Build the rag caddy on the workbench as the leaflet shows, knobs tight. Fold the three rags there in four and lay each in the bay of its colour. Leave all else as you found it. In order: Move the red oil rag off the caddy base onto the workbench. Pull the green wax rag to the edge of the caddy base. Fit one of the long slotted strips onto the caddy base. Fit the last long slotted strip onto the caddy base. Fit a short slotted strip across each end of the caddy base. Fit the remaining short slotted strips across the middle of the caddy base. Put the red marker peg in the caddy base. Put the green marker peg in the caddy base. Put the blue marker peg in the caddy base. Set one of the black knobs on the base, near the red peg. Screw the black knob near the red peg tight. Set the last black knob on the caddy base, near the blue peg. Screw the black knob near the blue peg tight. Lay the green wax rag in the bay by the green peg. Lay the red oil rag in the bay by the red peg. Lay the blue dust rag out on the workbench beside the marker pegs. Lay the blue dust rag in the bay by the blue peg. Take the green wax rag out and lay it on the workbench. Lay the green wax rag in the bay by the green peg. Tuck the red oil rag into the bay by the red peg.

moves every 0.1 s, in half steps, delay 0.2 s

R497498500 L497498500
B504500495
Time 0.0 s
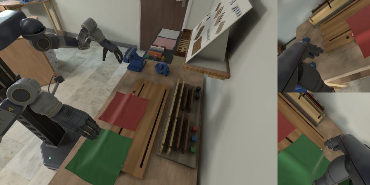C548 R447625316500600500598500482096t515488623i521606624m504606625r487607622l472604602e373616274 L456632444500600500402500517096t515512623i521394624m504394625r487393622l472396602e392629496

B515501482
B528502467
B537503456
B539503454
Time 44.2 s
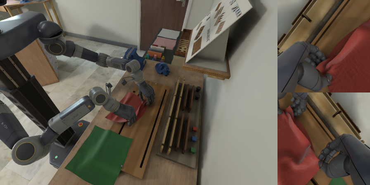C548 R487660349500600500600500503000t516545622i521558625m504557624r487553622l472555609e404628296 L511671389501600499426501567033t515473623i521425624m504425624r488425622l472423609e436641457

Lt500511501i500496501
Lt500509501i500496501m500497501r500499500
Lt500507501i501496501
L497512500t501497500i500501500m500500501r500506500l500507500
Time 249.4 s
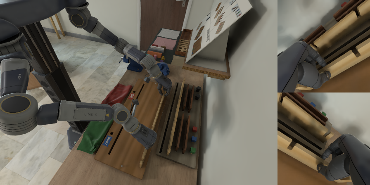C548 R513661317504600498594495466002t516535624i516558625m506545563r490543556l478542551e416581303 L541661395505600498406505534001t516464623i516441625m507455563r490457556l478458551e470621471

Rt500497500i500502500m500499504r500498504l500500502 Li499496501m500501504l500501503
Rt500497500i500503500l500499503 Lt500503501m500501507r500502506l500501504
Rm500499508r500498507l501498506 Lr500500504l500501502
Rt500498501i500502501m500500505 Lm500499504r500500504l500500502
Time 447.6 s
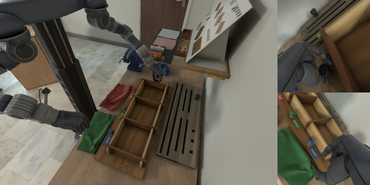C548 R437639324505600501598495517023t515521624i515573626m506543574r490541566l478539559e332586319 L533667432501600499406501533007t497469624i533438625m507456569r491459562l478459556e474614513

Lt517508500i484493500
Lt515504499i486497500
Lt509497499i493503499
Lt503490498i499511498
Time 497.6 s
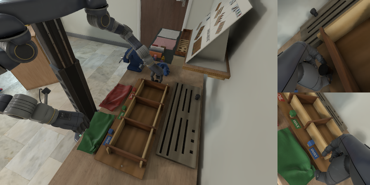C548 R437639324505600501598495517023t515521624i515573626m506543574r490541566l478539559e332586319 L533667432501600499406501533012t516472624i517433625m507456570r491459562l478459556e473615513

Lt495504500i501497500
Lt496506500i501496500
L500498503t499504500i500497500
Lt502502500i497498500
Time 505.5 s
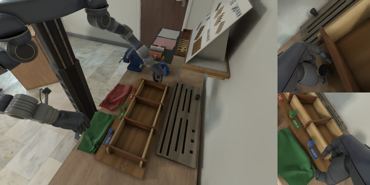C548 R437639324505600501598495517023t515521624i515573626m506543574r490541566l478539559e332586319 L533667432501600499406501533012t500472625i529434625m506455569r490458562l478459556e474614513

Lt509499499i491502500
Lt504491499i497510499
Lt502485497i501515497
Lt498486497i502515496
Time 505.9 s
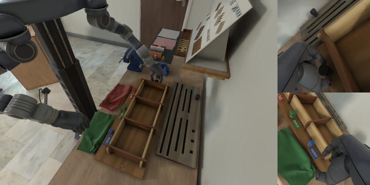C548 R437639324505600501598495517023t515521624i515573626m506543574r490541566l478539559e332586319 L533667431501600499406501534015t515474624i515432625m506455569r490458562l478459556e474614513

hold
Lt497487497i503514496
Lt497486497i505514496
Lt496485497i505515496
Lt495484497i505516496
Lt495483497i503516496
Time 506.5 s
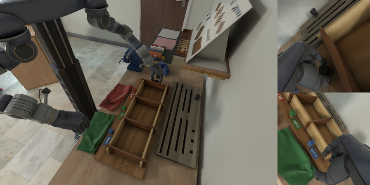C548 R437639324505600501598495517023t515521624i515573626m506543574r490541566l478539559e332586319 L533667431501600499406501533012t513472624i520434625m506455569r490458562l478459556e474614513

Lt495482497i502515496
Lt496482497i500513497
Lt490496499i504499501
Lt489498498i506494501
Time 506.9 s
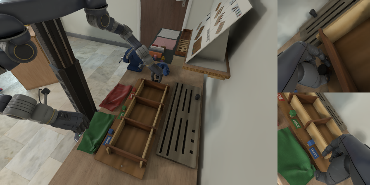C548 R437639324505600501598495517023t515521624i515573626m506543574r490541566l478539559e332586319 L532667430500600499406501534004t509469626i526444624m506455569r490458562l478459556e474615512

Lt488500498i506493501
L504500504t496501499i502494501
Lt505505499i495493500
L496496502t513508500i488492500
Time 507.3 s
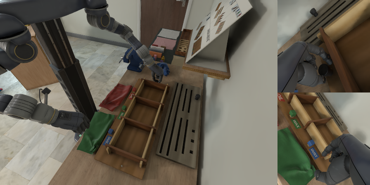C548 R437639324505600501598495517023t515521624i515573626m506543574r490541566l478539559e332586319 L533667432501600499406501533008t497469624i532437625m506455569r490458562l478459556e474614513

Lt515507500i485493500
Lt511502500i489498500
Lt506494499i495506499
Lt503487498i500513498
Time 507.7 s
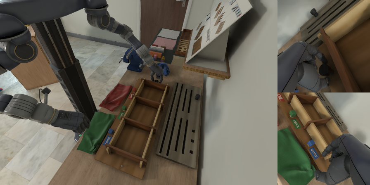C548 R437639324505600501598495517023t515521624i515573626m506543574r490541566l478539559e332586319 L533667432501600499406501534019t513476624i516429626m506455569r490458562l478459556e473614513

Lt502485497i502515497
Lt498487497i502514497
Lt497487497i502514496
Lt496486497i503514496
Li505515496
Lt495484497i505515496
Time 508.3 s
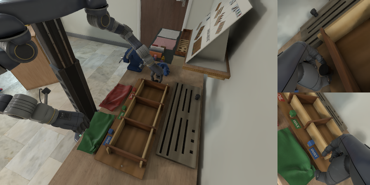C548 R437639324505600501598495517023t515521624i515573626m506543574r490541566l478539559e332586319 L533667431501600499406501534013t514472624i516433625m506455569r490458562l478459556e474614513

Lt494483497i504516496
Lt495483497i503516496
Lt496482497i501515496
Li499513496
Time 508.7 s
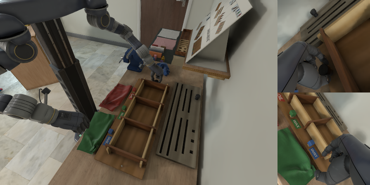C548 R437639324505600501598495517023t515521624i515573626m506543574r490541566l478539559e332586319 L532667431501600499406501534009t510470625i524437625m506455569r490458562l478459556e474614513

Lt489497498i504497501
Lt488500498i507492501
Lt490501498
Lt500504499i499492500
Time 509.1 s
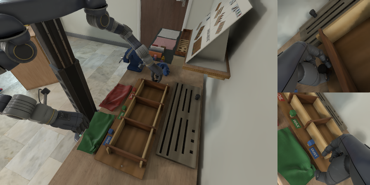C548 R437639324505600501598495517023t515521624i515573626m506543574r490541566l478539559e332586319 L532666431500600499406501534003t507468626i527445624m506455569r490458562l478459556e474614513

Lt509507500i490492500
Lt515508500i485493500
L497496500t514504500i487497500
Lt508498499i493503500
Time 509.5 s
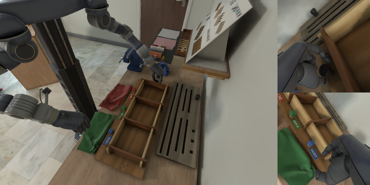C548 R437639324505600501598495517023t515521624i515573626m506543574r490541566l478539559e332586319 L533667432501600499406501534015t504474624i525432625m506455569r490458562l478459556e474614513

Lt503490498i498510499
L499500501t502485497i501515497
Lt498486497i502514497
hold
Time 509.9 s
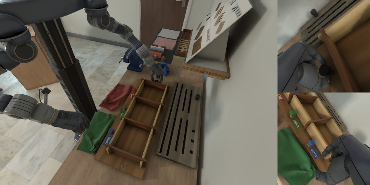C548 R437639324505600501598495517023t515521624i515573626m506543574r490541566l478539559e332586319 L533667431501600499406501534014t515473624i515433625m506455569r490458562l478459556e474614513

Lt497487497i503514496
Lt496486497i504515496
Lt495485497i505515496
Lt494484497i505516496
Lt495483497i504516496
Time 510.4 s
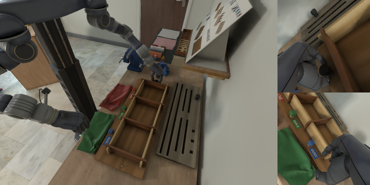C548 R437639324505600501598495517023t515521624i515573626m506543574r490541566l478539559e332586319 L533666431501600499406501533012t513471624i519434626m506455569r490458562l478459556e474614513

Lt495483497i502515496
Lt496483497i500513496
Lt490496499i504498501
Lt488499498i506494501
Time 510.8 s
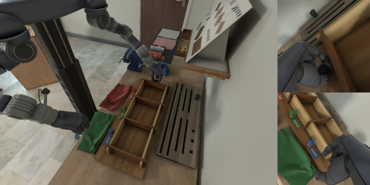C548 R437639324505600501598495517023t515521624i515573626m506543574r490541566l478539559e332586319 L532666431500600499406501534003t509468626i526445624m506455569r490458562l478459556e474614513

Lt489500498i506492501
L504500504t497502499i501493500
Lt507507500i494492500
Lt513508500i487492500
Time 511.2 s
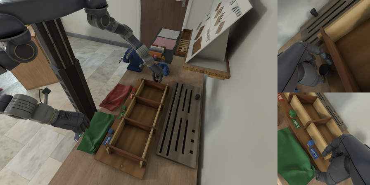C548 R437639324505600501598495517023t515521624i515573626m506543574r490541566l478539559e332586319 L533667432501600499406501533008t497469624i532437625m506455569r490458562l478459556e474614513

Lt515507500i485495501
Lt510501499i490500500
Lt505493499i496508499
Lt502486497i500514497
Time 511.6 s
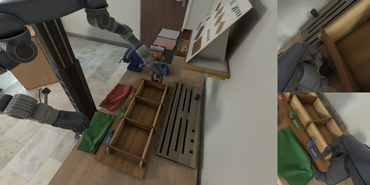C548 R437639324505600501598495517023t515521624i515573626m506543574r490541566l478539559e332586319 L533667431501600499406501534019t514476624i516429626m506455569r490458562l478459556e474614513

Lt502485497i502515497
Lt498487497
Lt497487497i503514496
Lt496486497i504514496
Lt496485497i505515496
Lt495484497i505515496
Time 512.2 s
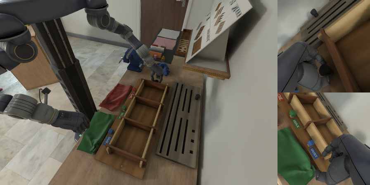C548 R437639324505600501598495517023t515521624i515573626m506543574r490541566l478539559e332586319 L533667431501600499406501533013t514472624i516434625m506455569r490458562l478459556e474614513

Lt495483497i504516496
Lt495482497i502516496
Li500514496
Lt497483497i499511497
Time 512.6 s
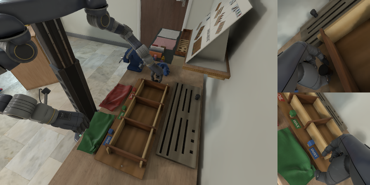C548 R437639324505600501598495517023t515521624i515573626m506543574r490541566l478539559e332586319 L532666431501600499406501534008t510470625i525439625m506455569r490458562l478459556e474614513

Lt489498498i505495501
Lt488500498i507492501
Lt491501498i505491501
Lt502505499i498492500
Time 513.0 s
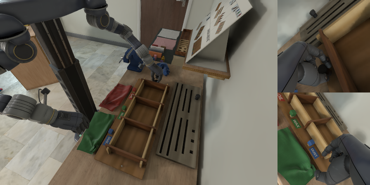C548 R437639324505600501598495517023t515521624i515573626m506543574r490541566l478539559e332586319 L532666431501600499406501534005t503469625i529443624m506455569r490458562l478459556e474614513

Lt511508500i490491500
Lt515507500i485493500
Lt512503500i487497500
Lt507496499i494505499
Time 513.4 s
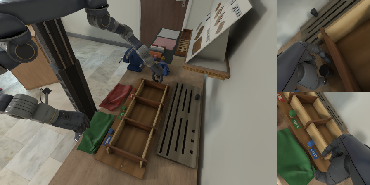C548 R437639324505600501598495517023t515521624i515573626m506543574r490541566l478539559e332586319 L533667432501600499406501534016t506474624i525431625m506455569r490458562l478459556e474614513

Lt503488498i499512498
Lt501485497i501515497
Lt498487497i502514497
hold
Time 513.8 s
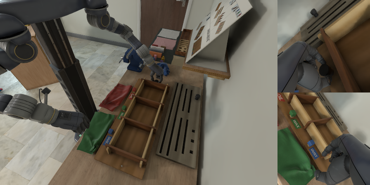C548 R437639324505600501598495517023t515521624i515573626m506543574r490541566l478539559e332586319 L533667431501600499406501534013t515472624i515433625m506455569r490458562l478459556e474614513

Lt497487497i504514497
Lt496486497i504514497
Lt495485497i505515496
Lt494483497i504516496
Li503516496
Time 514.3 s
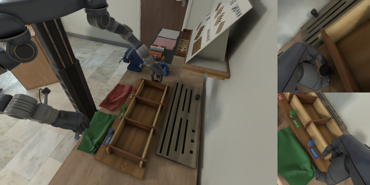C548 R437639324505600501598495517023t515521624i515573626m506543574r490541566l478539559e332586319 L533666431501600499406501533011t513472624i520435626m506455569r490458562l478459556e474614513

Lt495482497i501514496
Li500512496
Lt498488498i500506498
Lt493494499i503498501
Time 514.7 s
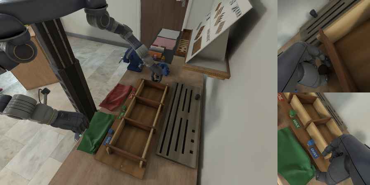C548 R437639324505600501598495517023t515521624i515573626m506543574r490541566l478539559e332586319 L532666430500600499406501534003t509468626i526445624m506455569r490458562l478459556e474614513

Lt488500498i506492502
Lt489501498i506491502
Lt498503499i500491501
Lt509507500i491491500
